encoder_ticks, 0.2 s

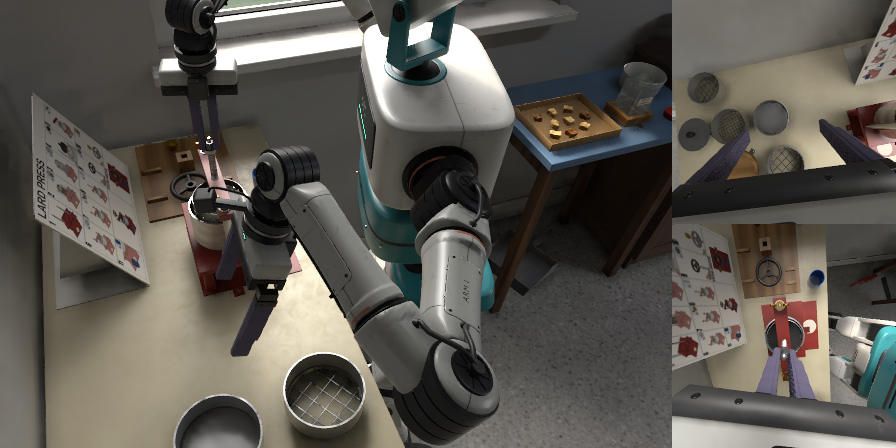R joints 139 17 -127 97 -44 72 146, 430 -78 317, 1 0 -100, -100 -1 -1, 15. L joints 117 76 -89 136 -85 98 71, 369 309 312, 34 7 -94, 21 -98 0, 128. Torso joints 376. Base. Camera 284 798 997, -8 -69 -72, -100 8 4
3630,2236,607,3147,1552,2870,3709,15,3384,2918,1030,3591,1081,3160,2851,128,376,0,0,2048

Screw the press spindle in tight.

3631,2236,607,3147,1552,2870,3714,26,3384,2918,1030,3591,1081,3160,2851,128,376,0,0,2048
